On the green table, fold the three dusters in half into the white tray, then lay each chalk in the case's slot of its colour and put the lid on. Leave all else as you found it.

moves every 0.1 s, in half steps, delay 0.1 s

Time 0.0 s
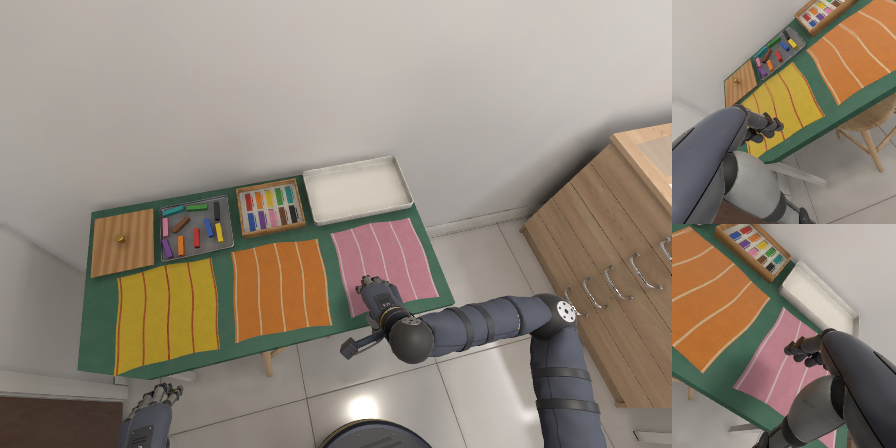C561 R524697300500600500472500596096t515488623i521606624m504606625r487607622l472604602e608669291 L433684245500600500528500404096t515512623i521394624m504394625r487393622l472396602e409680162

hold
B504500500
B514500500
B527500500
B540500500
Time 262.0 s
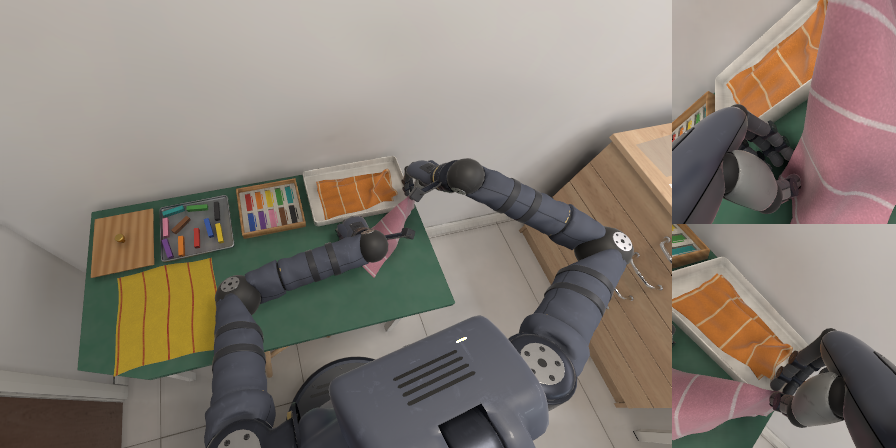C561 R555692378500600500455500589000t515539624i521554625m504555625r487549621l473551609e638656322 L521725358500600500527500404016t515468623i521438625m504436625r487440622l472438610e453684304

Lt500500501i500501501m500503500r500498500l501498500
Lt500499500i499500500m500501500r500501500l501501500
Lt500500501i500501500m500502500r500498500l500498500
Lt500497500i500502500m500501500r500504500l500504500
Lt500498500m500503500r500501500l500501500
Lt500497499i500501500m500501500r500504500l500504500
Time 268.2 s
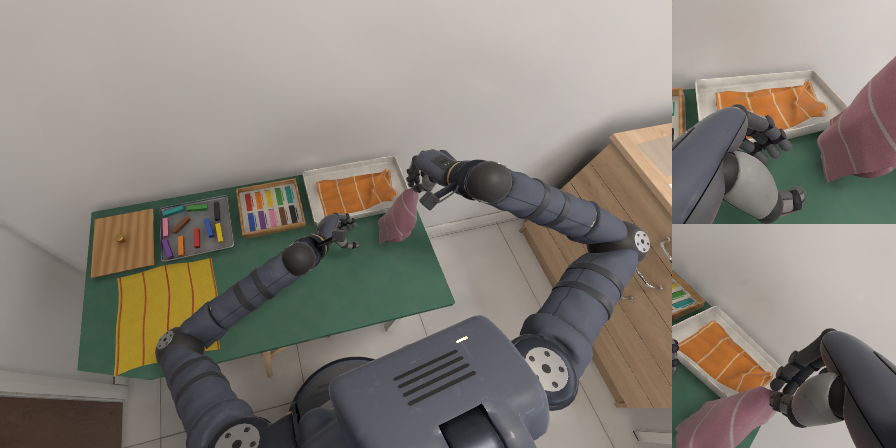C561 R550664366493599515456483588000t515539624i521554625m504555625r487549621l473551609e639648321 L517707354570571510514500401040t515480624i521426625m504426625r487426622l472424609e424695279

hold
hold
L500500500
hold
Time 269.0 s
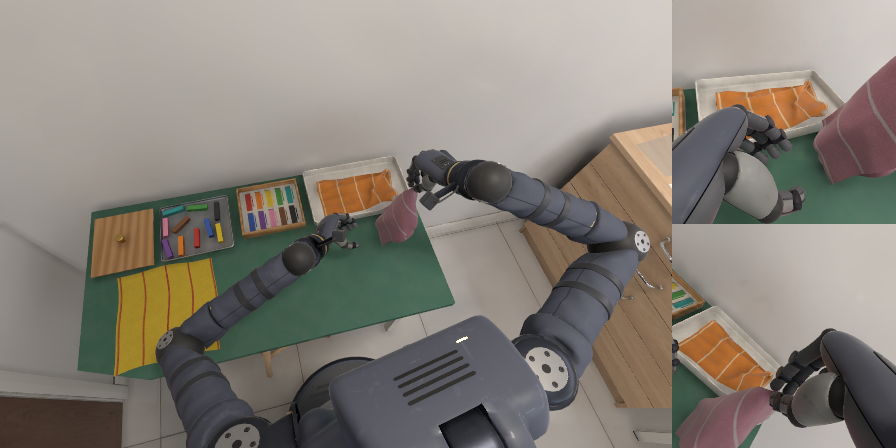C561 R550665366493599515456483588000t515539624i521554625m504555625r487549621l473551609e640648321 L517707354570571510514500401040t515480624i521426625m504426625r487426622l472424609e424695279

hold
hold
hold
hold
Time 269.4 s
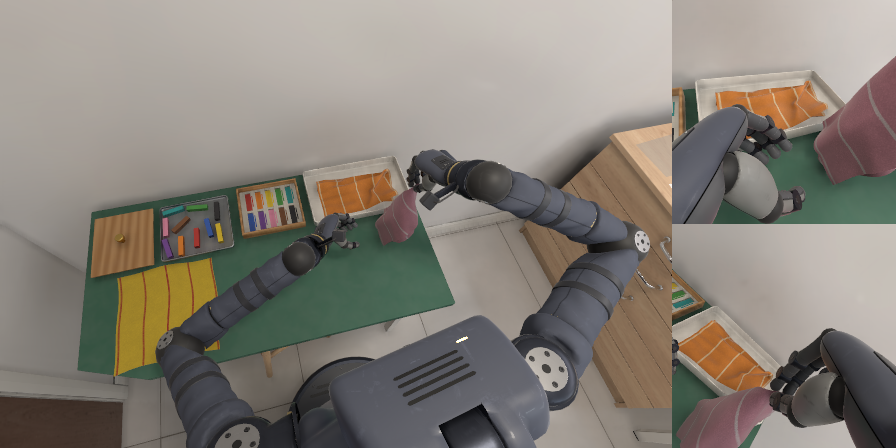C561 R550665366493599515456483588000t515539624i521554625m504555625r487549621l473551609e640648321 L517707354570571510514500401040t515480624i521426625m504426625r487426622l472424609e424695279

hold
hold
hold
hold
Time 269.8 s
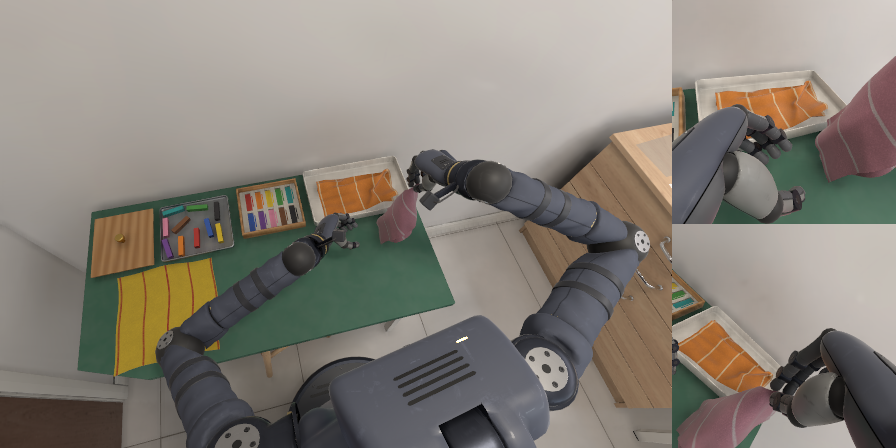C561 R550665366493599515456483588000t515539624i521554625m504555625r487549621l473551609e640648321 L517707354570571510514500401040t515480624i521426625m504426625r487426622l472424609e424695279

hold
hold
hold
hold
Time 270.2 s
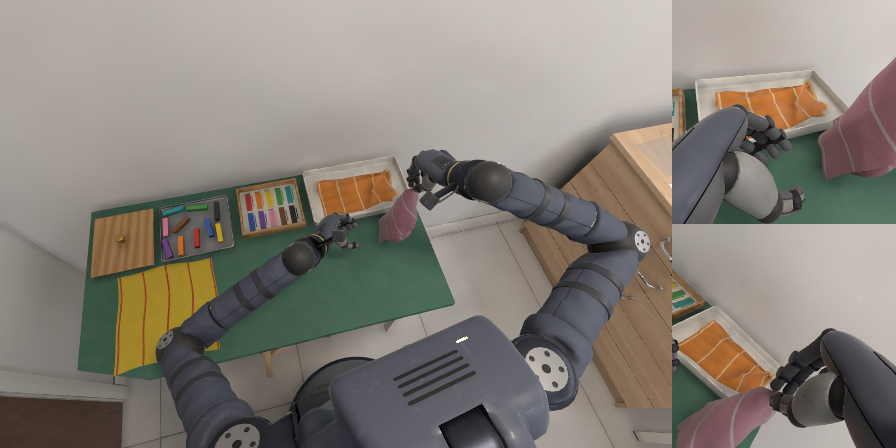C561 R550665366493599515456483588000t515539624i521554625m504555625r487549621l473551609e640648321 L517707354570571510514500401040t515480624i521426625m504426625r487426622l472424609e424695279

hold
hold
hold
hold
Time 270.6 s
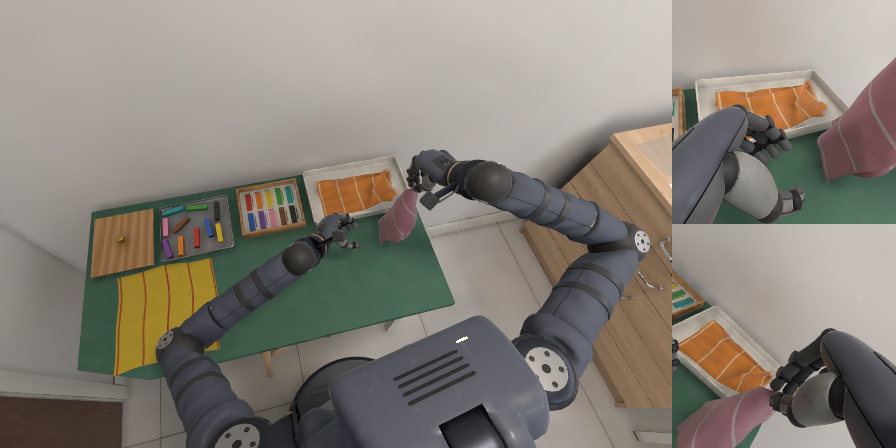C561 R550665366493599515456483588000t515539624i521554625m504555625r487549621l473551609e640648321 L517707354570571510514500401040t515480624i521426625m504426625r487426622l472424609e424695279

hold
hold
hold
hold
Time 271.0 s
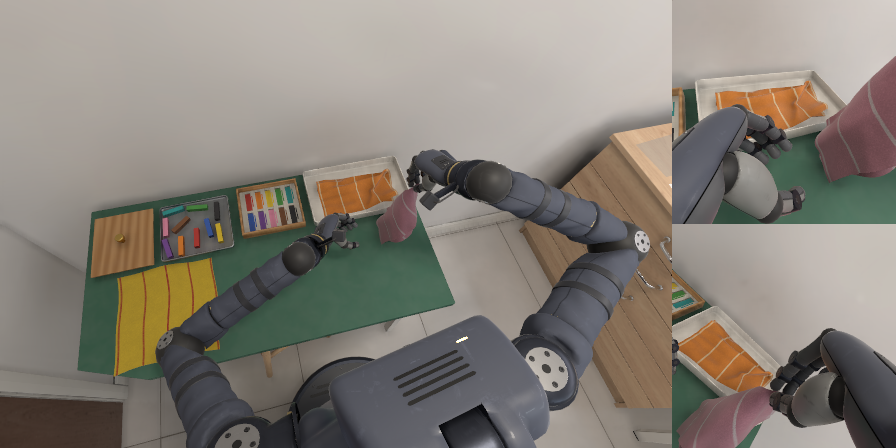C561 R550665366493599515456483588000t515539624i521554625m504555625r487549621l473551609e640648321 L517707354570571510514500401040t515480624i521426625m504426625r487426622l472424609e424695279

hold
hold
R500494500500496500500
R499490498500494500500
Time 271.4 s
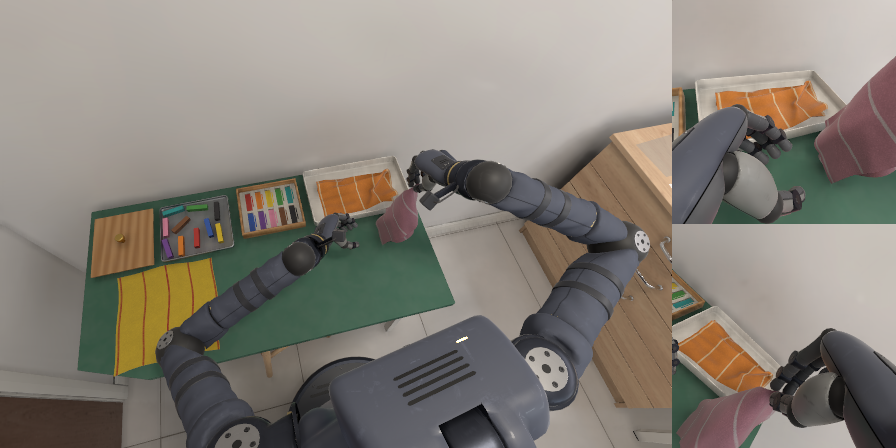C561 R550664365493599515456483588000t515539624i521554625m504555625r487549621l473551609e640648321 L517707354570571510514500401040t515480624i521426625m504426625r487426622l472424609e424695279

R499488498500492500500
R499488498500492500500
R499488498501492502500
R499490498501490502500
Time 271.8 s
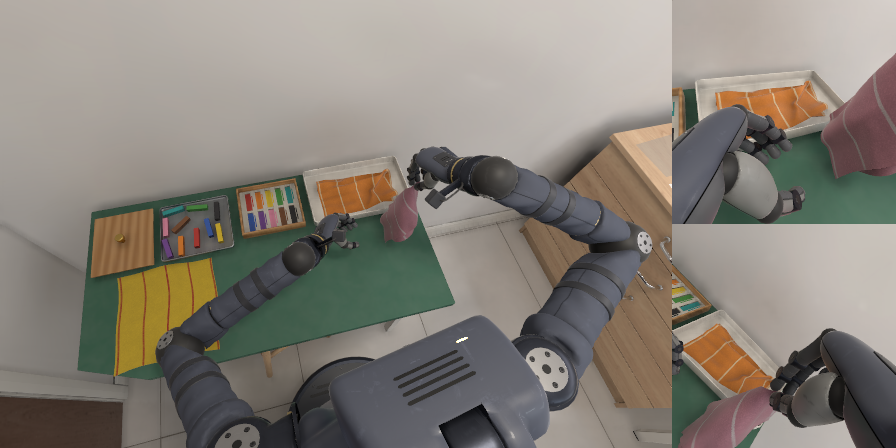C561 R550662365492599515451483586000t515539624i521554625m504555625r487549621l473551609e640648321 L517707354570571510514500401040t515480624i521426625m504426625r487426622l472424609e424695279

R500494500500490500500
R500498500500492500500
R500498500500492500500
R500498500500490500500
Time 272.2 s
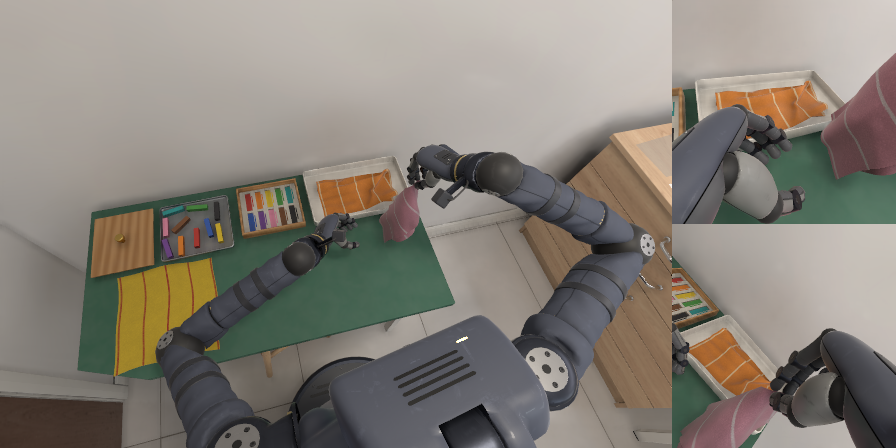C561 R550661365490599514445483582000t515539624i521554625m504555625r487549621l473551609e641648320 L517707354570571510514500401040t515480624i521426625m504426625r487426622l472424609e424695279

R499498498500490500500
R499498498500492500500
R500500500500492500500
R500500500500490500500
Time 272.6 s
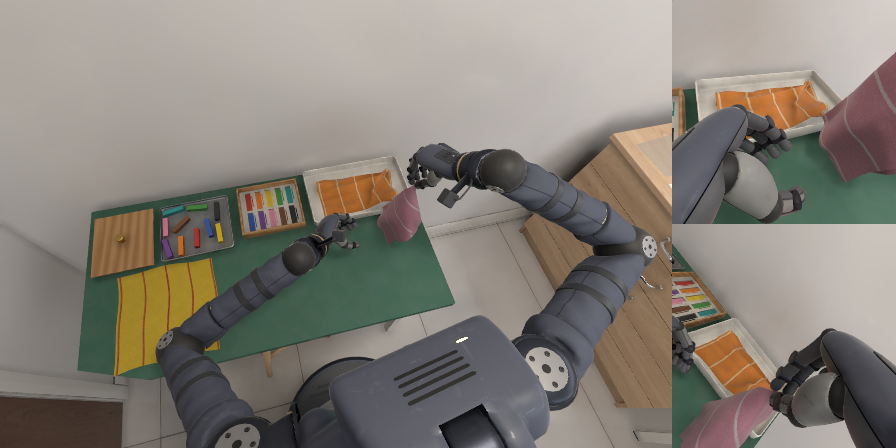C561 R550660365489599513440483578000t515539624i521554625m504555625r487549621l473551609e642648319 L517707354570571510514500401040t515480624i521426625m504426625r487426622l472424609e424695279

R499498498500490500500
R499498498500492500500
R500498500500492500500
R500498500500492500500
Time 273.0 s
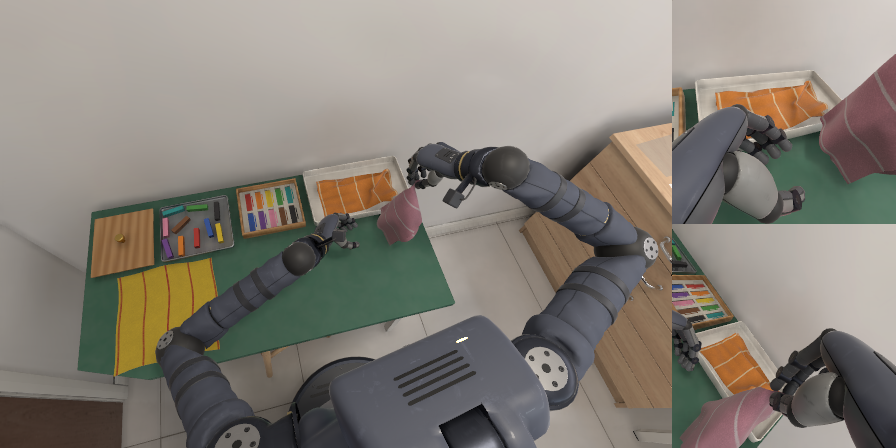C561 R550660365489599513434483573000t515539624i521554625m504555625r487549621l473551609e642648318 L517707354570571510514500401040t515480624i521426625m504426625r487426622l472424609e424695279

R500498500500492500500
R499498498500490500500
R499498498500490500500
R500498500500492500500
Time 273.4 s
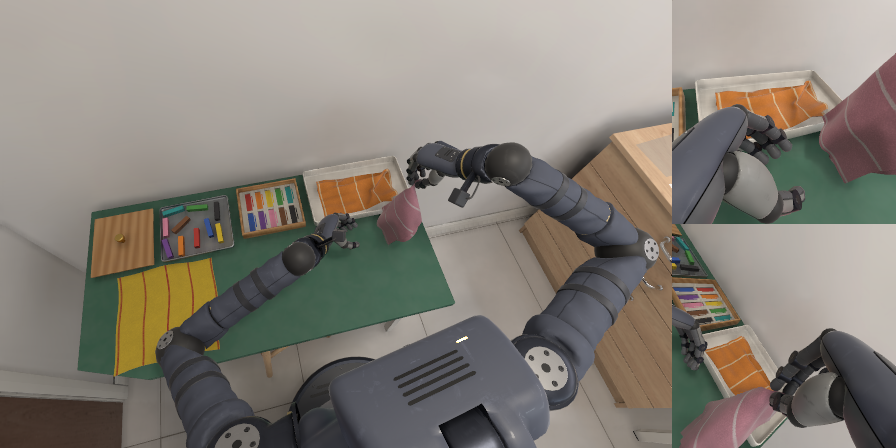C561 R550660365488599512429483568000t515539624i521554625m504555625r487549621l473551609e642648318 L517707354570571510514500401040t515480624i521426625m504426625r487426622l472424609e424695279

R500498500500492500500
R500498500500490500500
R499498498500490500500
R499500498500492500500
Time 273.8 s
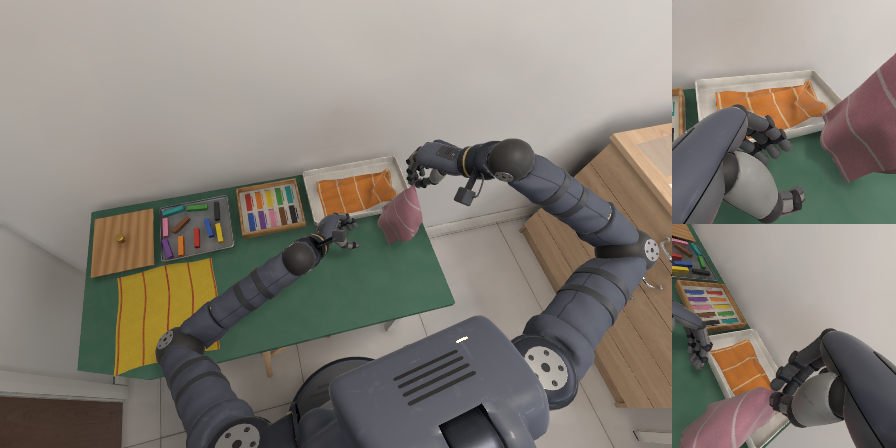C561 R549660365487599511424483563000t515539624i521554625m504555625r487549621l473551609e643649318 L517707354570571510514500401040t515480624i521426625m504426625r487426622l472424609e424695279

R499500498500492500500
R500498500500492500500
R500498500500492500500
R499498498500490500500
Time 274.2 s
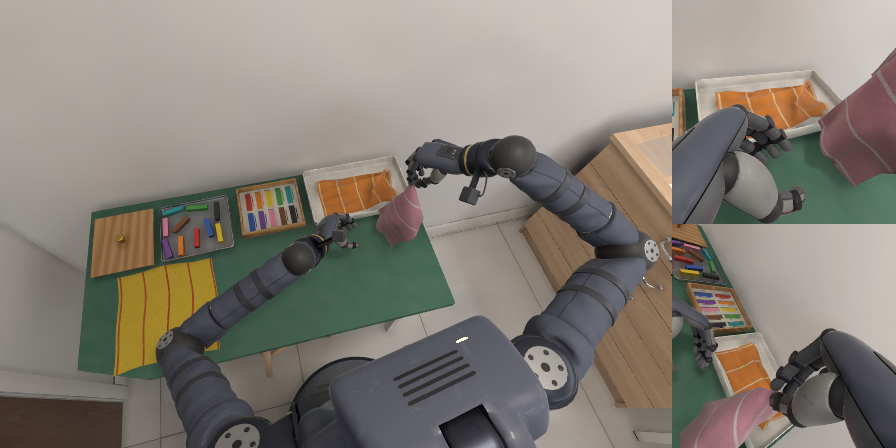C561 R549659364486599510421483559000t515539624i521554625m504555625r487549621l473551609e643649318 L517707354570571510514500401040t515480624i521426625m504426625r487426622l472424609e424695279

R499498498500490500500
R497498499500490500500
R495496498500490500500e483532517 Le500502500
R497496499500492500500e467566528
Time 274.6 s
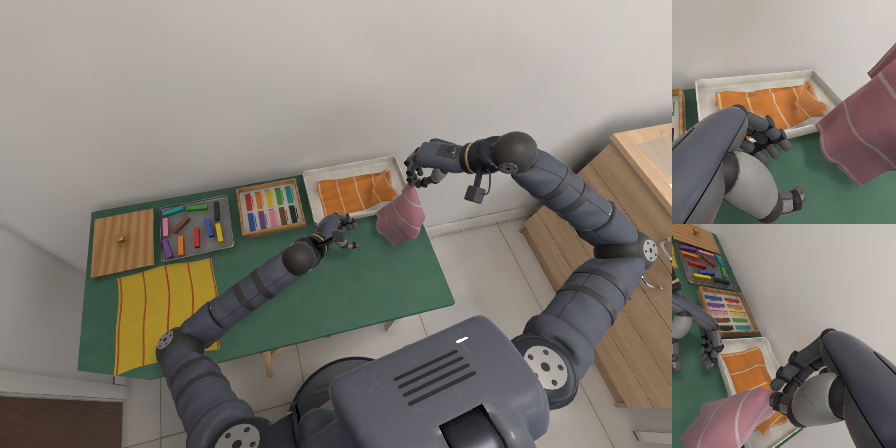C561 R549659364486599509416483552000t515539624i521554625m504555625r487549621l473551609e643649318 L517707354570571510514500401040t515480624i521426625m504426625r487426622l472424609e424695279

R503502501e475554519
Re493518505
R501498496498500501500e510480492
R500498494e520464485
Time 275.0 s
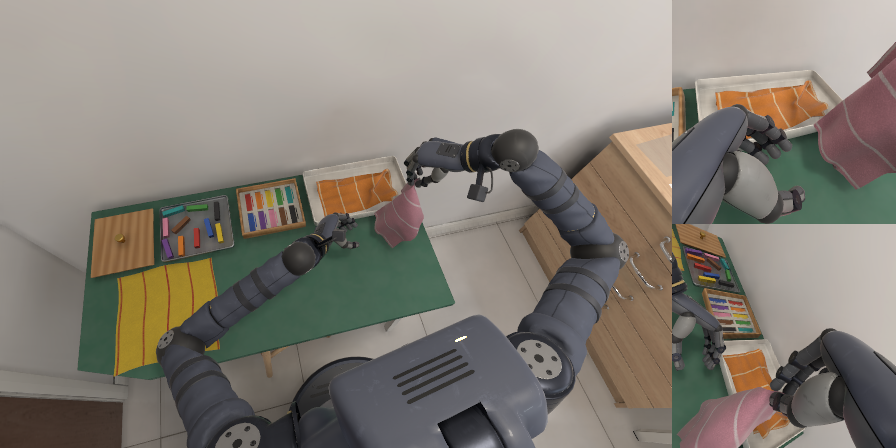C561 R549659364485599508415483550000t515539624i521554625m504555625r487549621l473551609e638659321 L517707354570571510514500401040t515480624i521426625m504426625r487426622l472424609e424696279

Re515474488
R502502499
hold
hold
